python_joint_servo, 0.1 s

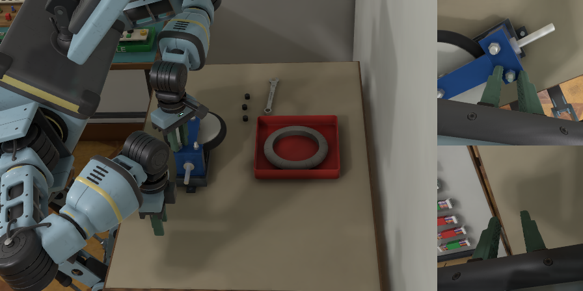R joints 138 79 -91 134 -77 99 -124, 359 -339 168, 0 0 -100, 1 100 0, 30. L joints 136 8 -96 113 -78 81 63, 355 -34 127, 0 0 -100, -65 -76 0, 22. Torso joints 344. Base. Camera 679 -1379 1322, -12 74 -66, 99 9 -9
right.servo_j([2.408, 1.377, -1.587, 2.331, -1.341, 1.727, -2.156])
right.gripper.move(0.030)
left.servo_j([2.377, 0.141, -1.673, 1.978, -1.358, 1.411, 1.103])
left.gripper.move(0.022)
torso.move(0.344)
base.move(0.000, 0.000, 0.000)

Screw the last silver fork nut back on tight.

right.servo_j([2.407, 1.377, -1.588, 2.332, -1.343, 1.726, -2.156])
left.servo_j([2.417, 0.137, -1.710, 1.980, -1.333, 1.367, 1.592])
